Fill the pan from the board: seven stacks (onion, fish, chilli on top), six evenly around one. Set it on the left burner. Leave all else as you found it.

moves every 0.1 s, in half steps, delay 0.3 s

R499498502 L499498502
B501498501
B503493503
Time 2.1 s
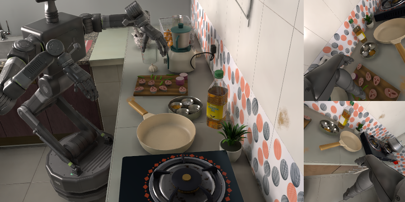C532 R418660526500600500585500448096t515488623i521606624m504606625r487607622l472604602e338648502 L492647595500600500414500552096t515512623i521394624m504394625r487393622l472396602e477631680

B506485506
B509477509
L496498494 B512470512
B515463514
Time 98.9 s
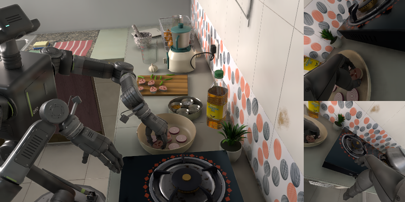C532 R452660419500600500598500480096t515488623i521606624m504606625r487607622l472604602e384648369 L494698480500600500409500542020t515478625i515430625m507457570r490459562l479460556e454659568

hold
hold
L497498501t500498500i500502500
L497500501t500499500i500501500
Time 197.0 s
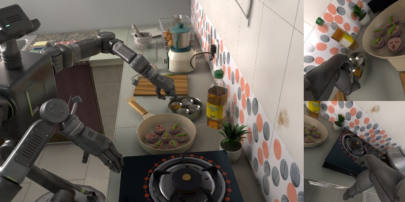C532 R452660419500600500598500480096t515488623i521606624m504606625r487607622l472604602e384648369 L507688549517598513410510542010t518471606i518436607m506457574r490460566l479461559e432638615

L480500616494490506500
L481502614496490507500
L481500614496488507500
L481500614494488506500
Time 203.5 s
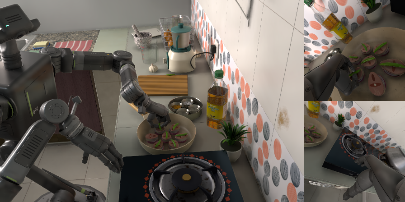C532 R452660419500600500598500480096t515488623i521606624m504606625r487607622l472604602e384648369 L497699509500600501403500477000t517465606i519445608m507457571r490459563l479461557e453651580

hold
L499498504
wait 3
L497498501t500499500i500501499
L497500503t499500500i500501500
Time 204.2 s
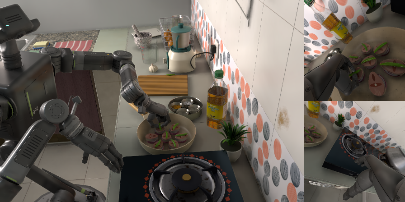C532 R452660419500600500598500480096t515488623i521606624m504606625r487607622l472604602e384648369 L497699509500600500403500477000t517465606i519445608m507457571r490459563l479461557e453651581

Lt500501500i500499500
Lt500502500i500498500
Lt501503500i500497500
L499496502t500503500i499497500
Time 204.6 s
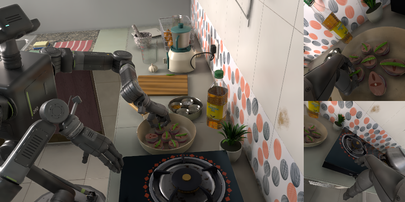C532 R452660419500600500598500480096t515488623i521606624m504606625r487607622l472604602e384648369 L497699509500600500403500477000t517466607i519445608m507457571r490459563l479461557e453651581

L499482504498498499500t500505500i499492500m500500501r500500501l500500501
L500464513499494497500t500502500m500500502r500500502l500500502
L503454541497484497500
L507454574497474497500m500500502r500500502e487476546
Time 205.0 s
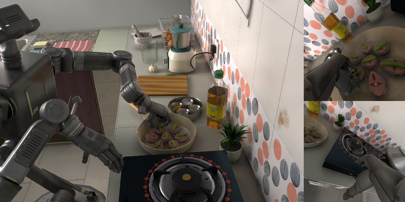C532 R452660419500600500598500480096t515488623i521606624m504606625r487607622l472604602e384648369 L497699509500600500403500477005t517469606i518442608m507457571r490459563l479461557e453651581

L509462598496468494500l500500501e477478562
L511474605496466494500e470486566
L510488609496464494500e463492566
L509492611496464494500m500500501
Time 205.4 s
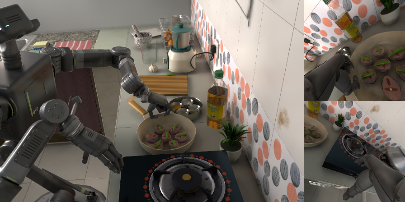C532 R452660419500600500598500480096t515488623i521606624m504606625r487607622l472604602e384648369 L498690519502600498407502465010t517471606i518436608m507457573r490459565l479461559e452648586

L509496611496464492500
L511498611498464493500
L512502609498466493500
L512502609498466493500e459488545
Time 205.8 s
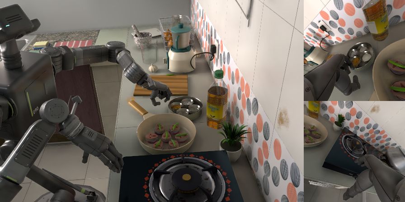C532 R452660419500600500598500480096t515488623i521606624m504606625r487607622l472604602e384648369 L501688542508600496419504442010t517471606i518435608m507457574r490459565l478461559e445645600

L510500609499466491500
L509498606501466492500
L510502609501464492500
L510500609501464492500
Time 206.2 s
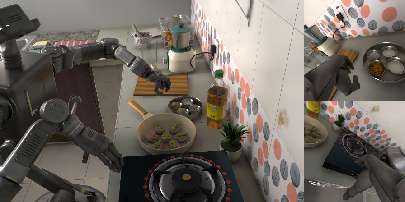C532 R452660419500600500598500480096t515488623i521606624m504606625r487607622l472604602e384648369 L503688565514599497436506424010t517471606i518435608m507457574r490459566l478461559e436644611

L510502609501466492500
L511500605501466492500
L511500605503466492500e482488515
L511500607503464492500
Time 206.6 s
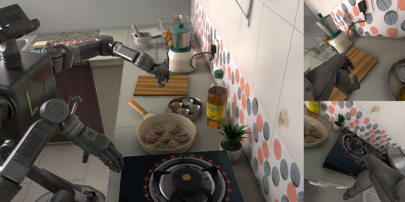C532 R452660419500600500598500480096t515488623i521606624m504606625r487607622l472604602e384648369 L506689588520598501458509410010t517471606i518435608m507457574r490459566l478461559e428643617

L511502605503466492500
L511506607503464492500
L509512604504464493500
L509520598504466493500
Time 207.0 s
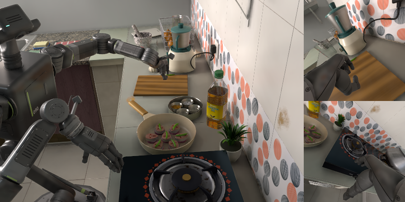C532 R452660419500600500598500480096t515488623i521606624m504606625r487607622l472604602e385648369 L509689607523597506478511403010t517471606i518435608m507457574r490459566l478461559e424641621

L508532570504474493500
L503536541504482495500
L499526515
hold
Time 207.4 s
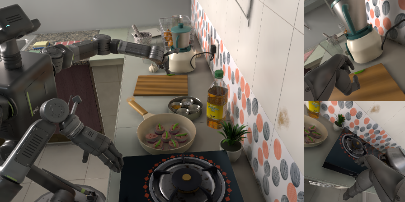C532 R452660419500600500598500480096t515488623i521606624m504606625r487607622l472604602e385648369 L511692630525596514504514401010t517471606i518435608m507457574r490459566l478461559e425642620

hold
L499496497
L499500497t500497500i500503500
L499514497t500495500i500505500
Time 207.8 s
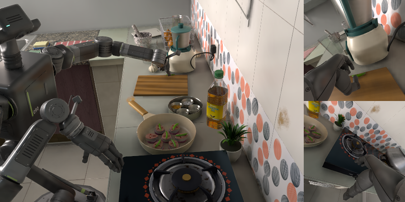C532 R452660419500600500598500480096t515488623i521606624m504606625r487607622l472604602e385648369 L512698635526595518512515402010t517471606i518435608m507457574r490459566l478461559e426645619

L499526497i500505500
L498524499i501505500
L498512499t500498500i501505500
Li501506500
L498500499t500498500i500505499
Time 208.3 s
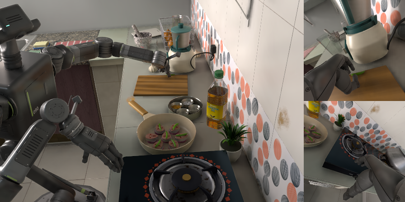C532 R452660419500600500598500480096t515488623i521606624m504606625r487607622l472604602e385648369 L512701635526595518512515402004t517467606i518440608m507457574r490459566l478461559e426646618

Lt500502500i500501499
Lt500501499i500501498m500500498r500500499l501500499
Li500501499r500500498l501500498
Lt500499500i500502500m500500497
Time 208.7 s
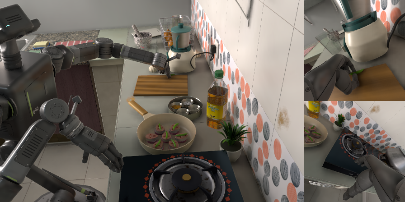C532 R452660419500600500598500480096t515488623i521606624m504606625r487607622l472604602e385648369 L512703635526595518512515402000t518465606i519445609m507457574r490459566l478461559e426647618

L498492499r500500498
L498482499l500499499e501488503
L498462499t500498500m500500499
L498448499i500502499
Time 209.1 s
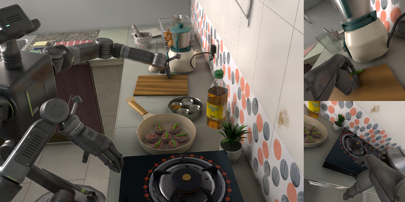C532 R452660419500600500598500480096t515488623i521606624m504606625r487607622l472604602e385648369 L512703635526595518512515402000t518466605i519445608m507457572r491459564l479461558e427647618

L498460499
hold
hold
hold
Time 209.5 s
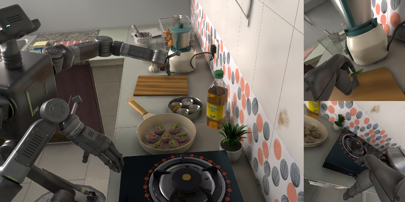C532 R452660419500600500598500480096t515488623i521606624m504606625r487607622l472604602e385648369 L512697635526595518512515402000t518465606i519446608m507457571r491459563l479460557e426644619

hold
hold
L497496497
hold
L497496497
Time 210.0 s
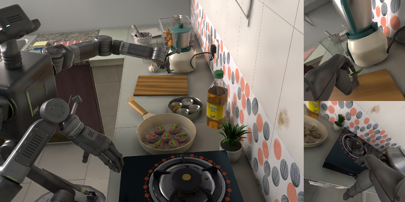C532 R452660419500600500598500480096t515488623i521606624m504606625r487607622l472604602e385648369 L512695635526595518512515402000t518465606i519446608m507457571r491459563l479460557e426643619

hold
hold
L494490485500512500500
L493484470500524500500
L489478458500534500500
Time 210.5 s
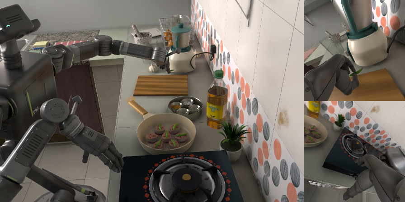C532 R452660419500600500598500480096t515488623i521606624m504606625r487607622l472604602e385648369 L512695635526595518512515402000t518465606i519446608m507457571r491459563l479460557e426643619

L489480452500538500500
L489482446500540500500
L487484443500542500500
L488486441500542500500
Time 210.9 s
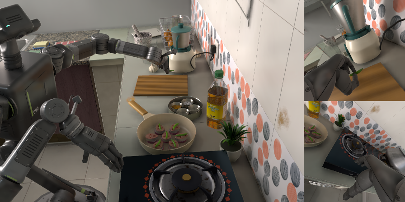C532 R452660419500600500598500480096t515488623i521606624m504606625r487607622l472604602e385648369 L511692628529595513494515401000t518465606i519446608m507457571r491459563l479460557e422642622

L488488441498540499500
L489490437498540499500
L487492437500540500500
L488494435500542500500
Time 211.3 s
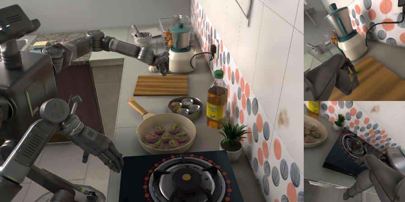C532 R452660419500600500598500480096t515488623i521606624m504606625r487607622l472604602e385648369 L509690616531595505466516407000t518465606i519446608m507457571r491459563l479460557e415639626

L488494435500540500500
L488494435500540500500
L488496435499540502500
L488496435497540501500
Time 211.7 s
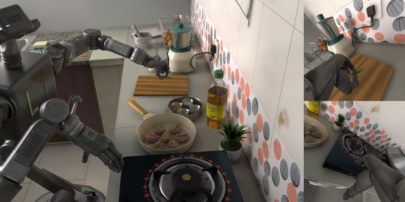C532 R452660419500600500598500480096t515488623i521606624m504606625r487607622l472604602e385648369 L507689603531595495441516421000t518465606i519446608m507457571r491459563l479460557e411637628

L489496433498540499500
L487498432500542500500
L487498432500542500500
L489496433498540499500
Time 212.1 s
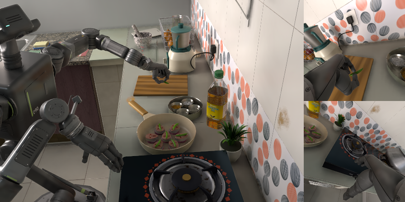C532 R452660419500600500598500480096t515488623i521606624m504606625r487607622l472604602e385648369 L504688589528595486421515441000t518465606i519446608m507457571r491459563l479460557e409637629

L489496431498540499500
L489496433500540500500e512494496
L489496433500540500500e515500492
L491496434500540500500e515504494
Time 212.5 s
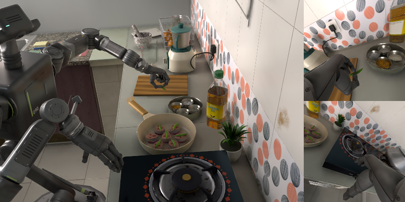C532 R452660419500600500598500480096t515488623i521606624m504606625r487607622l472604602e385648369 L502688575523595479407515467000t518465606i519446608m507457571r491459563l479460557e408637629

L489500433500540500500e520508490
L489496431498542499500
L489496433498542499500
L491496434500540500500
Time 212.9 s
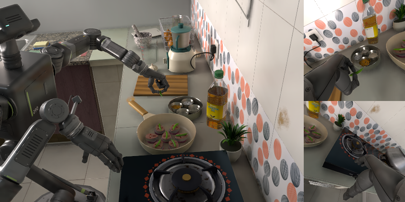C532 R452660419500600500598500480096t515488623i521606624m504606625r487607622l472604602e385648369 L499688561516595474401515495000t518465606i519446608m507457571r491459563l479460557e411637628

L489496431500540500500
L489496431500540500500
L489498433500540500500
L489498431500540500500
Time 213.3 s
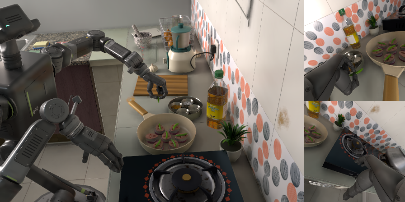C532 R452660419500600500598500480096t515488623i521606624m504606625r487607622l472604602e385648369 L497687546507595470404515524000t518465606i519446608m507457571r491459563l479460557e416639626

L489498431500540500500
L489498433500542500500
L489498433498542499500e544506464
L489500433498540499500
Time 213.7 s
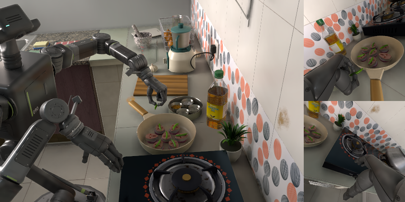C532 R452660419500600500598500480096t515488623i521606624m504606625r487607622l472604602e385648369 L495687532498595469415515550000t518465606i519446608m507457571r491459563l479460557e424641621

L489502431500540500500
L489504433500540500500
L489506433500540500500
L488510435500542500500
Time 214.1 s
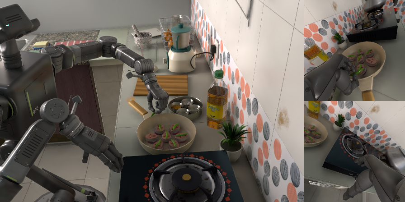C532 R452660419500600500598500480096t515488623i521606624m504606625r487607622l472604602e384648369 L492688518489595470433515573000t518465606i519446608m507457571r491459563l479460557e433643613

L489514437501540498500
L489522439501540498500
L491530446500536500500
L493536464498526499500
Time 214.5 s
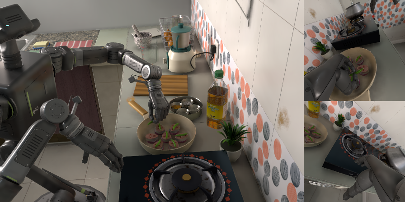C532 R452660419500600500598500480096t515488623i521606624m504606625r487607622l472604602e384648369 L490690504481595475457515589000t518465606i519446608m507457571r491459563l479460557e443648602

L497536484498516499500e509516473
L497522497
L498506499
hold
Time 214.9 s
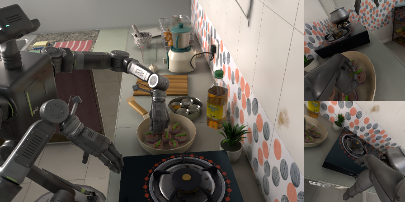C532 R452660419500600500598500480096t515488623i521606624m504606625r487607622l472604602e384648369 L489697495476595480478515596000t518465606i519446608m507457571r491459563l479460557e449653589

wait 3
L499500504
hold
hold
L499498502
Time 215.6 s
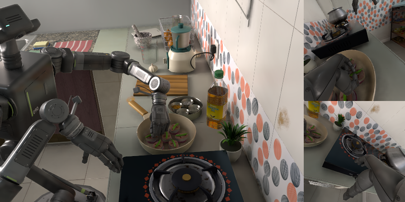C532 R452660419500600500598500480096t515488623i521606624m504606625r487607622l472604602e384648369 L488699494476595480480515597000t518465606i519446608m507457571r491459563l479460557e449654588

hold
hold
Li500501500
L499500502t499500500i500501500
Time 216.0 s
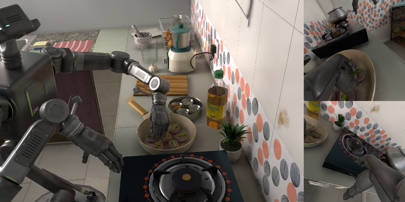C532 R452660419500600500598500480096t515488623i521606624m504606625r487607622l472604602e384648369 L489699494476595480480515597000t518465606i519446608m507457571r491459563l479460557e449654588

Lt500501500i500499500
Lt500502500i500498500
Lt500503501i499497500
L497496501t500504500i499496500
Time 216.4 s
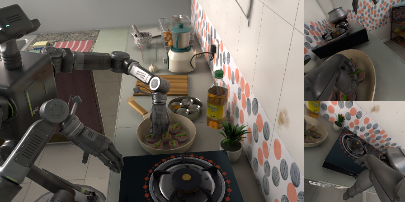C532 R452660419500600500598500480096t515488623i521606624m504606625r487607622l472604602e384648369 L489699495476595480480515597000t518465606i519446609m507457571r491459563l479460557e449654588

L498478499t500507500i499491499m500500502r500500502l500500501
L497456501l500500502
L497428501501496498500t500502500m499500502
L496410505503488499500t500498500i500499500m499500502r500500502l500501501
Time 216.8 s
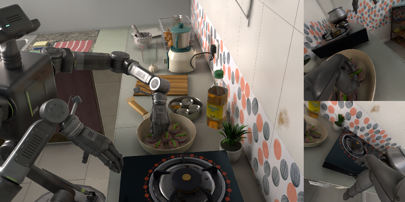C532 R452660419500600500598500480096t515488623i521606624m504606625r487607622l472604602e384648369 L489699495476595480480515597002t518467607i518443609m507457571r491459563l479460557e449654588

L495420509503478497500l500501501
L494446513504468495500
L491468514504462493500e485462539
L491476514506460494500
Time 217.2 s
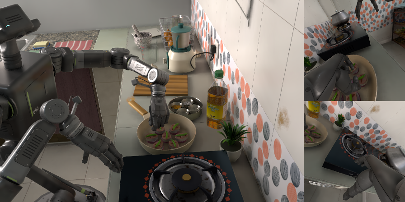C532 R452660419500600500598500480096t515488623i521606624m504606625r487607622l472604602e384648369 L489686495477595480476515596011t518472606i518435608m506457573r491459565l479460559e450648590

L492484512506460496500
L492486512506460496500
L492490512506460496500
L492492512508460496500
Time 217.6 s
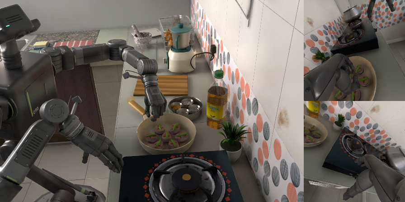C532 R452660419500600500598500480096t515488623i521606624m504606625r487607622l472604602e384648369 L488678497486597479454513588010t518471606i518435608m506457574r491459566l479461559e447640598

L494494513507462498500
L494494513507462498500
L494496513507460498500
L492496510509462499500
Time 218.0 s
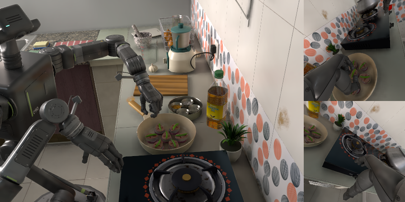C532 R452660419500600500598500480096t515488623i521606624m504606625r487607622l472604602e385648369 L487677500495598481431511572010t518471606i518435608m506457574r491459566l479461559e445637601

L493498508507468498500
L496498507505476497500
L496500505504486499500
hold
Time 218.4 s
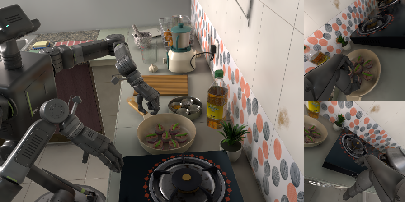C532 R452660419500600500598500480096t515488623i521606624m504606625r487607622l472604602e385648369 L486676502501599485414509551010t518471606i518435608m506457574r491459566l479461559e446636599

hold
hold
Lt500501501i500499502m500500501
Lt501507509i499491511m500499512r499501505l500500501
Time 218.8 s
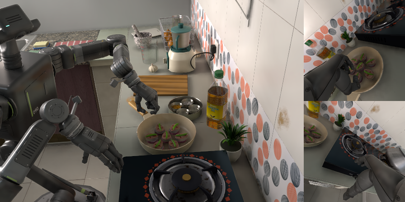C532 R452660419500600500598500480096t515488623i521606624m504606625r487607622l472604602e385648369 L485676503504599489409508541010t518471606i518435608m506457574r491459566l479461559e448636597

Lt501521517i499476517m499490532r499499525l501502514
Lt500533515i502469513m498462546r497474549l499490538
Lt498531507i504474505m498441536r497446549l494458546
Lt498520500i503487500m499449517r498438526l492436526
Lt497509499i502493499m500476502r500464505l492448503
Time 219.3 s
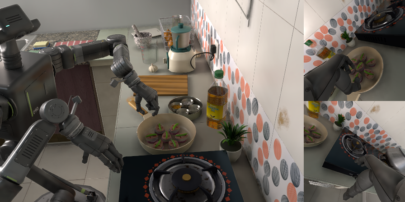C532 R452660419500600500598500480096t515488623i521606624m504606625r487607622l472604602e385648369 L485676503503599489409508541017t518475612i517429616m506457582r490461570l479461561e448636597

Lt498504499m500491499r501483498l499477495
Li501497499r500493499l501494497
R499498502t500502501i500498501m500498500r500498500l500499501 Lt500498501i500504501m500502500r500501499l502506503
R511498510502504501500t500507501i500493501m500492500r500492500l500495503 L496498507500494500500t500493501i500510501m500510500r500510500e499492502
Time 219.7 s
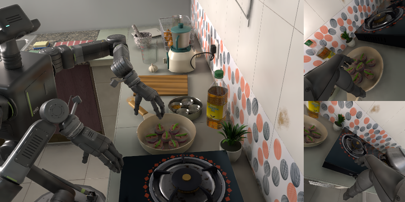C532 R452660419500600500598500480096t515488623i521606624m504606625r487607622l472604602e385648369 L485676503503599489409508541096t516511623i520397625m504397626r487400623l471404606e448636597

R527498522504510501500t500511501i500489501m500488500r500488500l500492504 L493498515502488501500t500489501i500514501m500512500r500512500
R541498535506514502500t500512500i500487500m500488500r500488500l501492504e559494526 L493496521503482499500t500487501i500511500m500512500r500512500l500507503
R551498542505518504500t500512500i500489500m500488500r500488500l501492504e566476529 L491498527504480499500i500510499m500512500r500511500l500510502
R555498544506518502500t500512500i500489500m500488500r500488500l500492503e564466530 L489498528504478501500i500511500m500512500r500512500l500511502
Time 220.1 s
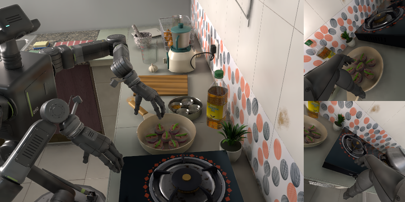C532 R452660419500600500598500480096t515489623i521604625m504605625r487605622l472603603e386648369 L485676503503599489409508541096t515511623i521398625m504397625r487398622l472402606e448635597

R556500546508520503500t500514500i500488500m500488500r500488500l500491502e559464530 L486498529506476502500t500496498i500505500m500510500r500505500l500505500
R557502544508520503500t500513500i500489500m500488500r500488500l500488501e559476537 L486498529506474500500t500492499i500505500m500505500r500505500l500504500
R557502544508520501500t500511500i500488500m500488500r500488500l500488500e558480541 L487496527506474500500t500490500m500503500
R557506544508520501500t500509500i500489500m500488500r500489500l500489500e554480541 L489498528506476502500t500499500i500504500m500502500
